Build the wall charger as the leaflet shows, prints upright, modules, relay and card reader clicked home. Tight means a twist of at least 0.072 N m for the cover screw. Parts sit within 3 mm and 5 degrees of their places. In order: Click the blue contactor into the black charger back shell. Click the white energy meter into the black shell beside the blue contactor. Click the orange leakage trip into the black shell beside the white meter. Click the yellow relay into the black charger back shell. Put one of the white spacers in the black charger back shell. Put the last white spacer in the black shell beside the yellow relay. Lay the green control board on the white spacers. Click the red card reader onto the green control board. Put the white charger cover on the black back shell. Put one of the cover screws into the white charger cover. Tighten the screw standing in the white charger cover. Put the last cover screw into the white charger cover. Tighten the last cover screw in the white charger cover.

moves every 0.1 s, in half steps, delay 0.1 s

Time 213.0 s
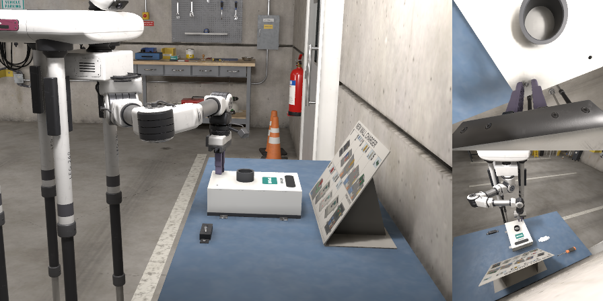C514 R496622665499600500494500400017e456566585

R500500500499382498500
R500500500499382498500
R500500500500390500500
R500502500500428500500
hold
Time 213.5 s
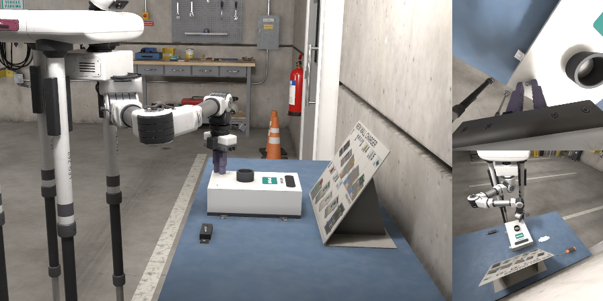C514 R496622665500600500580500441017e456568585

hold
hold
R500500500500500500483
hold
hold
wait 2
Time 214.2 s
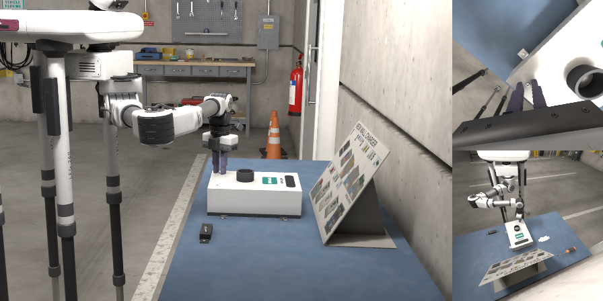C514 R496622665500600500584500445009e456568585

hold
hold
hold
R500500500500546500500e503504500
R500500500500592500500
R500500500500616500500
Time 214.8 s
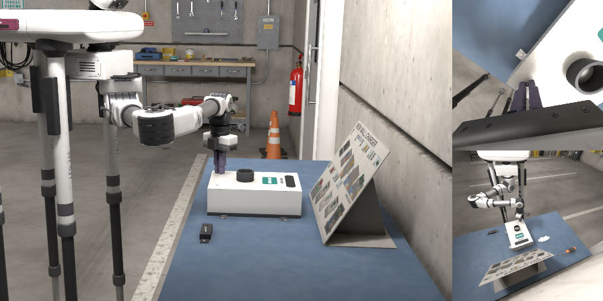C514 R496622665500600500563500422007e456568585

R500500500501616502500
R500500500501616502500
R500500497500618500500e499500498
R500500497500618500500
R500500497500618500500
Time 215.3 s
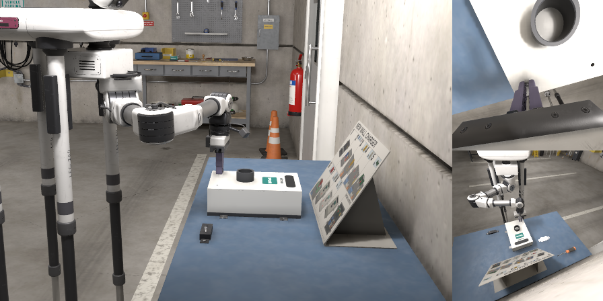C514 R496622666500600500475500403007e456567585

R500500497498616501500
R499500496498616501500
R499500496498618501500
R499500496498618501500
R499500496498618501500
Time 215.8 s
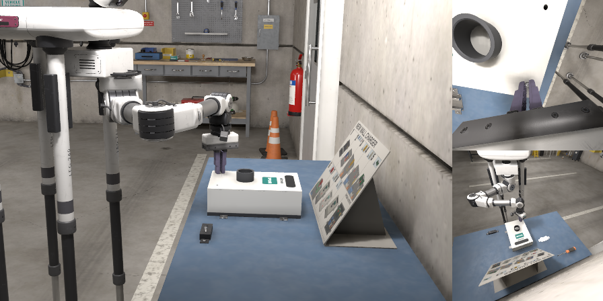C514 R496622666500600500404500473007e456565585

R498500494498616501500
R498500494500616503500
R496500495500618503500
R496500495498618501500
R498500497498618501500
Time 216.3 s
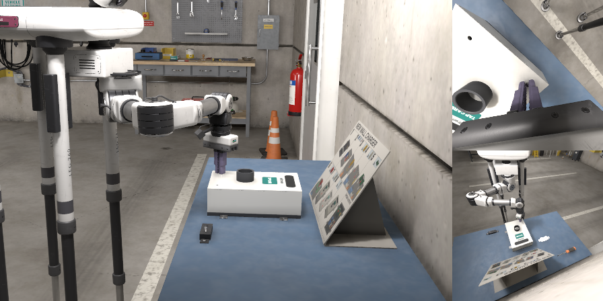C514 R496622665500600500435500576007e455561585

R498500497500618503500
R499500498501618502500
R500500497500618500500
R500500497498610501500
R500498497498572501500
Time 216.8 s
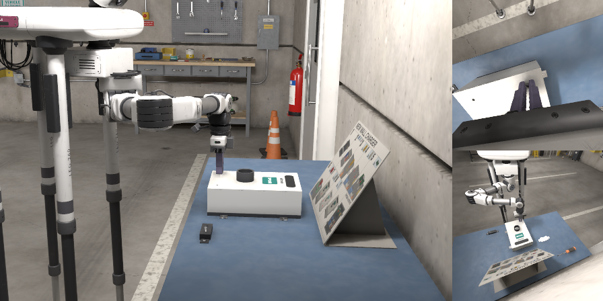C514 R496622666500600501522499598007e455558585

R500496497498530501500
hold
hold
R500494497499500498513
hold
hold
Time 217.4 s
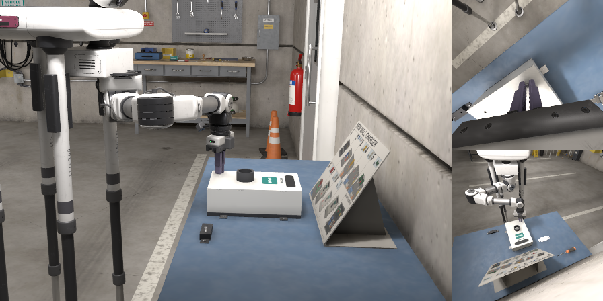C514 R496622666500600500543500590008e455557585

hold
hold
hold
hold
hold
R500486500
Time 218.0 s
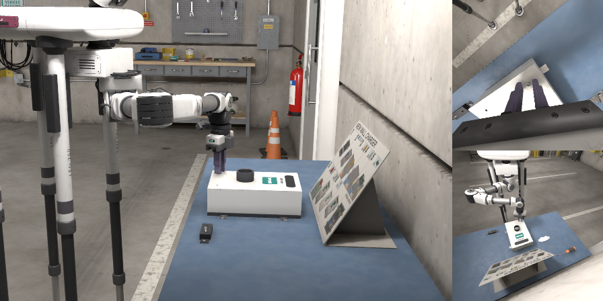C514 R496622665500600500543500590021e455556585

R500466497500498500500
R498444487500492500500
R497434472500480500500
R494458445500460500500
R492494419500442500503
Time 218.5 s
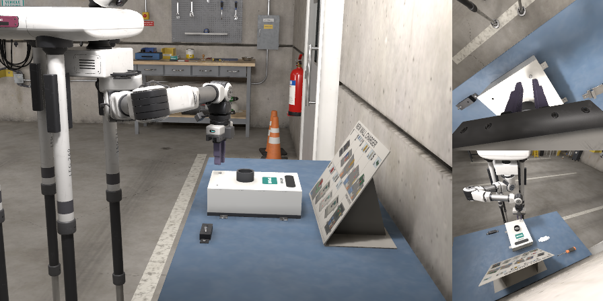C514 R495612663501600500537500593021e451552584

R490518405500434500500
R491522403500432500500
R489522404500432500500e409544480
R491522403500432500500e417542489
R491522403499432498500
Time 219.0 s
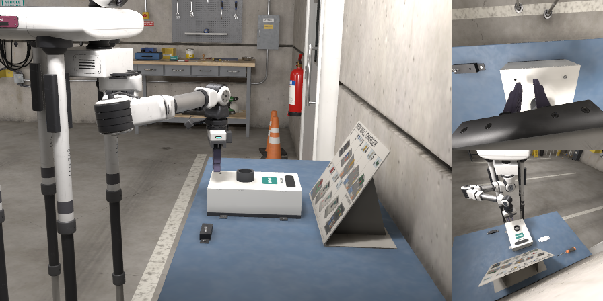C514 R493614640500600501482499598024e428561577

R489520404497430500500
R489520404497430500500
R490522405500432500504
R492522404500432500500
R492522404497430500500
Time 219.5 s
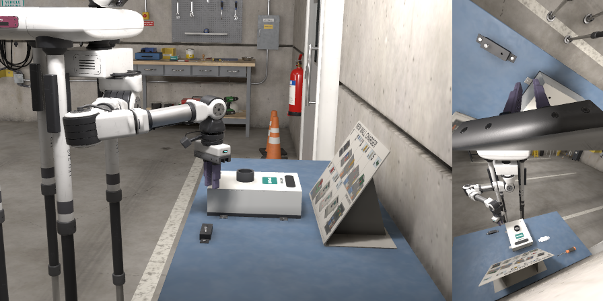C514 R490620612500600501425499566024e407569577

R490522405497430500500
R490526408500434500500
R490538415500440500500
R494550430499450498500
R496548458497468500500
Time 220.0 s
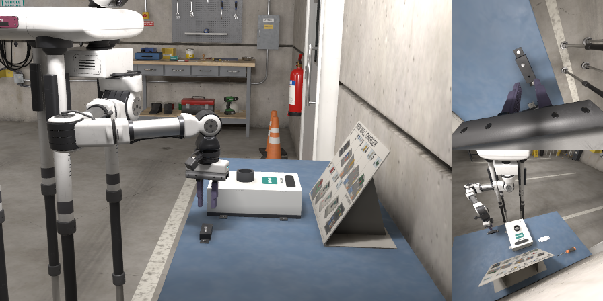C514 R487626591499600501402499520028e399571578

R498540484
R500522497
R500508500500500500500
hold
hold
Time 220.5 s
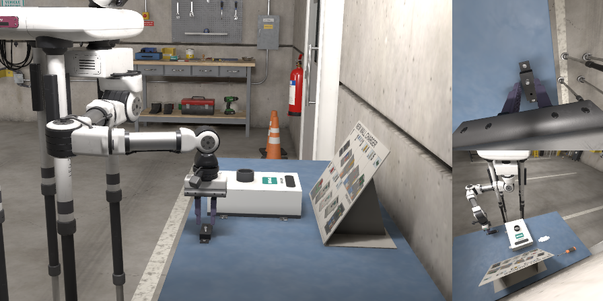C514 R487635586499600500400499505028e398575578

R500504500500500500497
R500510500499500498494
R500516500e497516502
R500516500
R500512500
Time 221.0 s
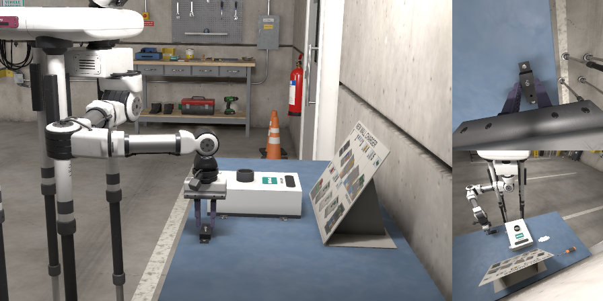C514 R487637586500600500400500505022e397576579

R500504500
hold
R500500500500500500478
R500500500
hold
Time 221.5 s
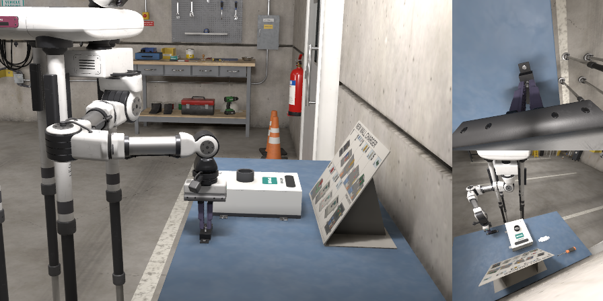C514 R487638586500600500400500505008e398577579

hold
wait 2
R500484500
R501464502
R502436509500492500500
R502420523500482500500
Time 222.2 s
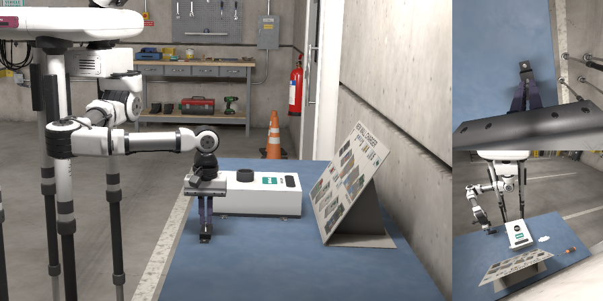C514 R487631586500600500400500504008e398574578

R508424551500462500500
R511442576501442502500
R513456589501432502500e538484492
R512460591500430500500
R513460592500430500500
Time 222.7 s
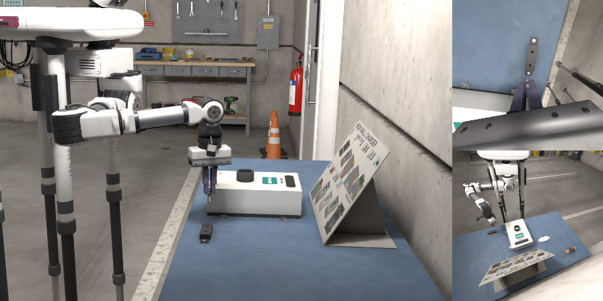C514 R490616605500600499410500456008e405566577

R513460592501430502500
R513462592501430502500
R512466591500430500500
R511480586500434500500
R510498577500442500500
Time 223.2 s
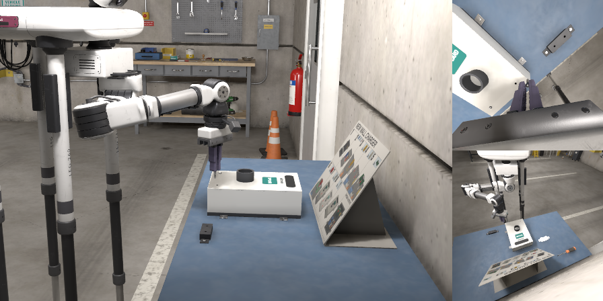C514 R493607626500600499448499415008e418562576

R507518550503462500500
R504530522503482500500
R501524504
hold
hold
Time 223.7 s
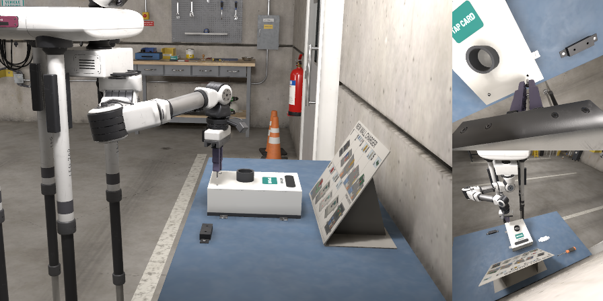C514 R494611635499600500469500405008e427564577

hold
R500510500
R500518500
R500522500
R500520500
R500518500
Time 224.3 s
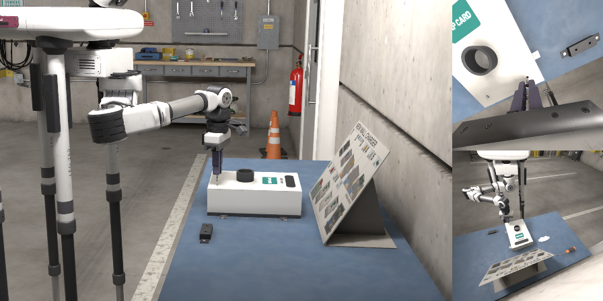C514 R494615634499600500469500405008e426566576

R500516500
R499516498
R499514498
R500508500
hold
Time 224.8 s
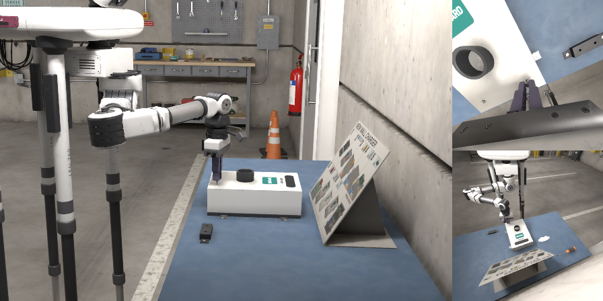C514 R494618634499600500469500405008e426568576

hold
hold
R500508500
R500514500
R500520500
R500518500499508498500
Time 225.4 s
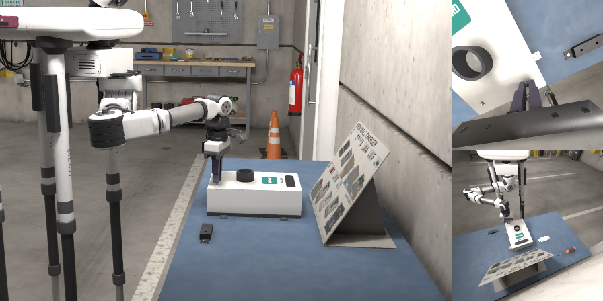C514 R494620634499600500469500405008e426569576

R500512500500546500500e497514500
R499506498500588500500
R499506498501610502500
R499506498501616502500
R499506498501618502500
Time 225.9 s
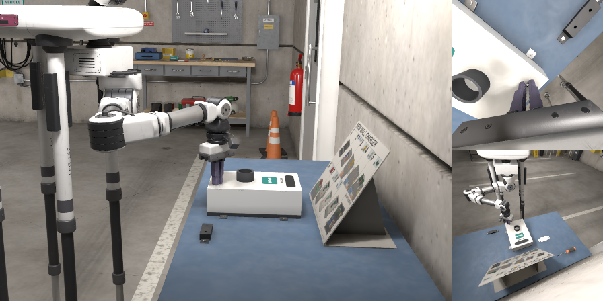C514 R494622635500600500420500440008e426570577

R499506498500618500500
R499506498500618500500e497506500
R499506498501618502500
R499506498501618502500
R499506498501616502500
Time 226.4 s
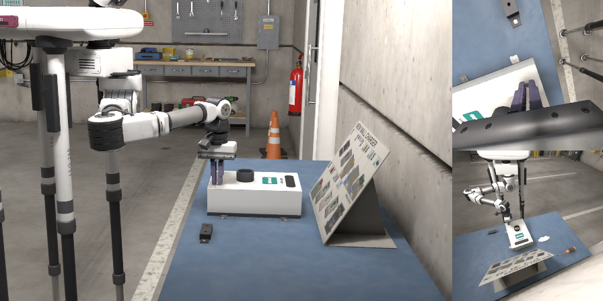C514 R494622635500600500404500528008e426570576

R499506498500616503500
R499506498500618503500e503502500
R499506498501618502500
R499506498501618502500
R499506498501618502500
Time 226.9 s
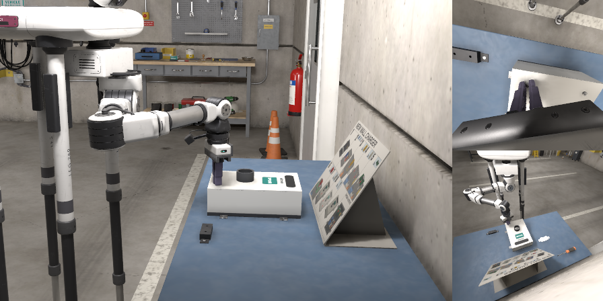C514 R494622635500600500475500597008e426569576

R499506498500618503500e503502500
R499506498501618502500
R499504498501618502500
R499504498501616502500
R499504498500616503500e503500500
